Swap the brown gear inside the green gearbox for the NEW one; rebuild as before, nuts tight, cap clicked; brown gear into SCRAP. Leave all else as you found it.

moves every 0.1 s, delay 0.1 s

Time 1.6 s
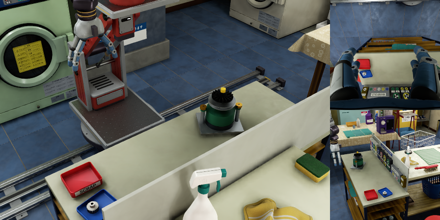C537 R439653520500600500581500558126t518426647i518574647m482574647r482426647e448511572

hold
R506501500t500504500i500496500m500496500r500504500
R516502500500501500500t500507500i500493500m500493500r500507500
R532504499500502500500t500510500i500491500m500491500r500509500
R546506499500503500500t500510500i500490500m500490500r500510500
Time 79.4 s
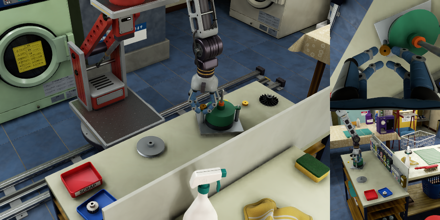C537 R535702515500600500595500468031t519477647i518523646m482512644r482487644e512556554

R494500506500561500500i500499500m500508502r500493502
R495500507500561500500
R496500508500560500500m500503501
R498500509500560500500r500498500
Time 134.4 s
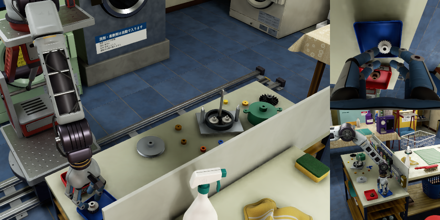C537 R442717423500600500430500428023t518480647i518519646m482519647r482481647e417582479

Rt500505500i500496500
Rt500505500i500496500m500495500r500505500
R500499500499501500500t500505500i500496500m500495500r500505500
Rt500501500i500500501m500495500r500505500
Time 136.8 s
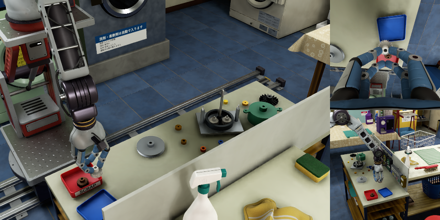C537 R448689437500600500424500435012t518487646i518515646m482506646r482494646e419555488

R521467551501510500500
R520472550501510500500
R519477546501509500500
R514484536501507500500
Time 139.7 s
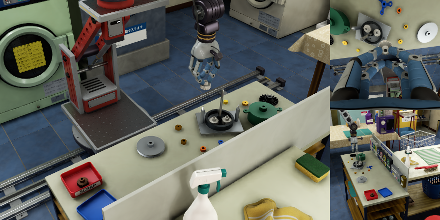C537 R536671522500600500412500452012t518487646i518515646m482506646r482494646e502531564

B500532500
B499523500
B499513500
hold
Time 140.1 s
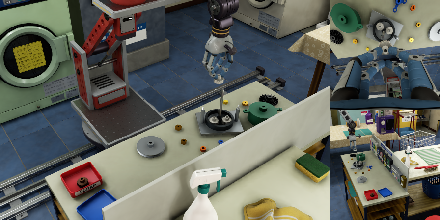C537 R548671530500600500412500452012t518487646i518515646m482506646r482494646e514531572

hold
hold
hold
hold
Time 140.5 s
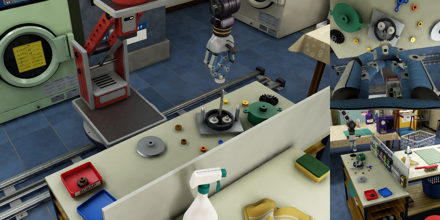C537 R548671530500600500412501452012t518487646i518515646m482506646r482494646e515531573

R503504502
R506508504
R506510504
R503509503
R501506501500499500500
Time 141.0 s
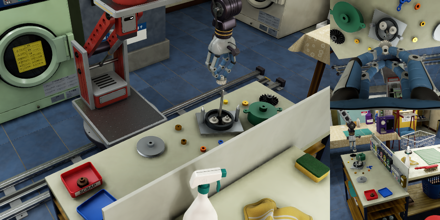C537 R550674532500600500412500452012t518487646i518515646m482506646r482494646e517533573

hold
hold
hold
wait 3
R501510501
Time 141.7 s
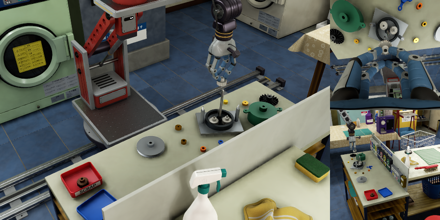C537 R550676532500600500413500451012t518487646i518515646m482506646r482494646e517534572

R501521501
R501533501
R500540500
R500544500
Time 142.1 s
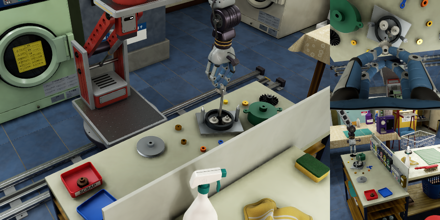C537 R551686532500600500413500451012t518487646i518515646m482506646r482494646e520539570

R500542500499500500500
R500534500
R500525500
R500512500
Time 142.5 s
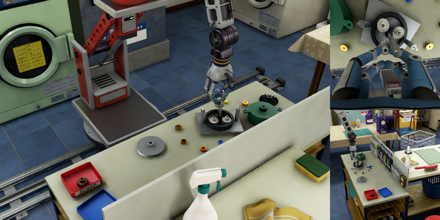C537 R550702532500600500413500451012t518487646i518515646m482506646r482494646e525553564

R500504500
hold
hold
hold
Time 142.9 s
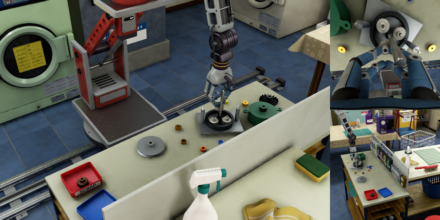C537 R551704532500600500413500451012t518487646i518515646m482506646r482494646e525556563

R500502500
R500505500
R500506500
R500506500
R500504500
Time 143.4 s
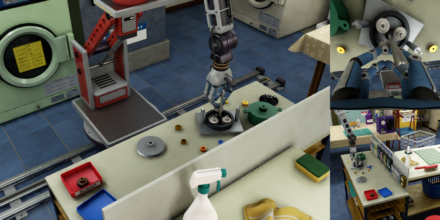C537 R551706532500600500413500451012t518487646i518515646m482506646r482494646e526557563

R500502500
hold
hold
hold
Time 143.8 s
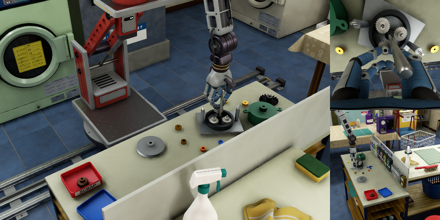C537 R550707532500600500413500451012t518487646i518515646m482506646r482494646e526558563

R500501500
R500504500
R500505500
R500505500
R500505500
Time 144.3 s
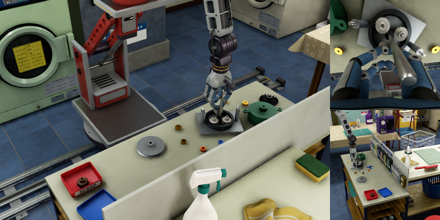C537 R551708532500600500413500451012t518487646i518515646m482506646r482494646e526559562

R500506500
R500506500
R500506500
R500506500
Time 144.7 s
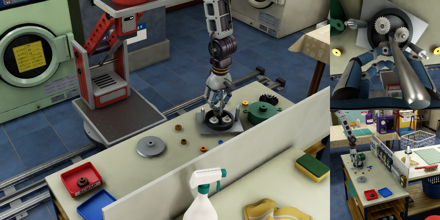C537 R551711532500600500413500451012t518487646i518515646m482506646r482494646e527561562

R500506500
R500505500
R500505500
R500504500
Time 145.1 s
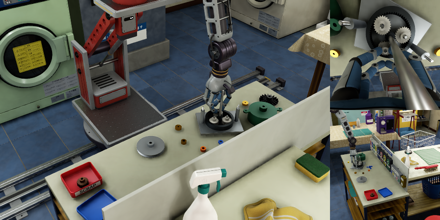C537 R550713532500600500413500451012t518487646i518515646m482506646r482494646e527563561

hold
hold
R500500500500501501500t500504498i500495498m500496498r500504498
Rt500501500i500498500m500499500r500501500
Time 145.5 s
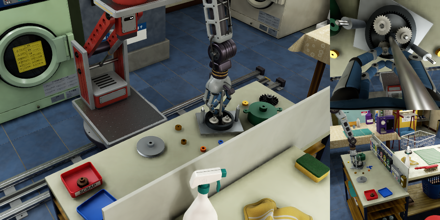C537 R550714532500600500413500451012t518487646i518515646m482506646r482494646e527564561

R500501500500500500500t500499500i500501500m500501500r500499500
hold
Rt500499500i500501500m500501500r500499500
R500500500t500499500i500501500m500501500r500499500
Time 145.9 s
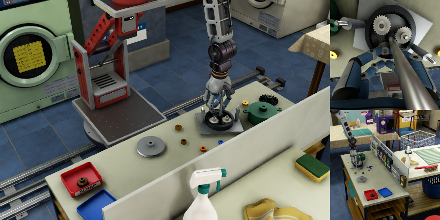C537 R550714532500600500412500452015t518486647i518517646m482508646r482492646e527564561

Rt500496500i500504500m500503500r500497500
Rt500494500i500506500m500509500r500491500
Rt500496500i500505500m500510500r500490500
Ri500502500
R500498500i500499500m500505501
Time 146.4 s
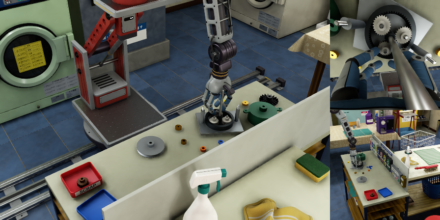C537 R550714532500600500412500452025t518480647i518522646m482516646r482484646e527564561

R500490500i500498500r500498501
R500479500i500498500
R500465500
R500453500
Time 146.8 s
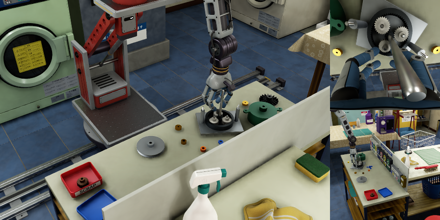C537 R550708532500600500412500452024t518480647i518520646m482519647r482481647e526560562

R500445500
R500445500
R500452499501498500500
R499461497501494500500t500498500i500501500m500502500r500498500
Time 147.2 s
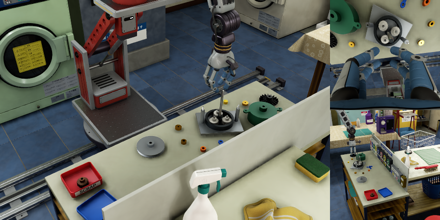C537 R551685532500600499413500451023t518480647i518520646m482519647r482481647e521542568

R497474489500482500500t500497500i500503500m500503500r500497500
R496486480500468500500
R496496472500458501500
R496501468500452501500
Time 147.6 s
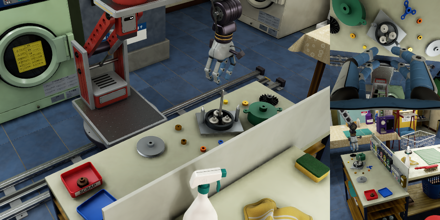C537 R549676526500600500434500425028t518478647i518522646m482522647r482478647e517535570

R496505466500450500500
R497507466500449499500
R499510466500449500500
R501513466500449500500
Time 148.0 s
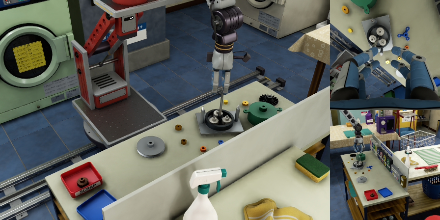C537 R548678512500600500502500400029t518478647i518523646m482522647r482478647e514542564

R502515467500449500500
R503517467500449500500
R505522468499450500500
R505526469499450499500
